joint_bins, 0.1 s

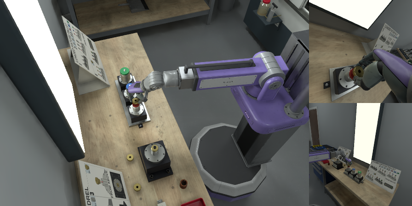R joints 7 91 41 -22 -61 40, 661 -127 1006, 0 1 -100, 75 -67 -1, 27, tips 15 25 122, 25 67 123, 6 68 123, -8 29 64, -17 31 56. Torso joints 697. Base. Camera 767 658 2092, -15 -56 -82, -97 26 0

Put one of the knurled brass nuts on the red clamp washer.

123 128 143 117 102 169 34 127 123 131 129 131 129 128 131 130 128 128 128 128 128 128 128 128 128 128
